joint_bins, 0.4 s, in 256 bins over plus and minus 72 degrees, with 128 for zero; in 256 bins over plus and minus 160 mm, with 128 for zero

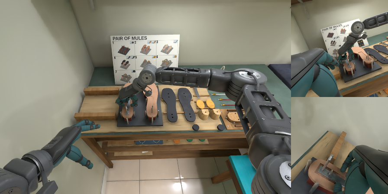R joints 70 67 -79 97 97 -48 -19, 563 -288 954, -4 7 -100, 72 69 2, 16, tips 17 25 107, 17 69 108, 6 43 74, -10 40 66. L joints 36 7 -28 120 50 -93 19, 437 -51 1107, -14 -39 -91, -70 69 -18, 96, tips 15 12 123, 21 -106 124, 4 -106 125, -13 -107 122. Torso joints 363. Head -46 50. Camera 213 -56 1522, 44 -46 -77, -72 -69 0

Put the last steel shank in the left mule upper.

129 134 131 131 132 123 125 41 128 128 128 128 128 128 128 128 128 128 128 128 128 128 128 128 128 128 128 255 128 128 128 128 128 128 128 128 128 128 128 128 128 128 128
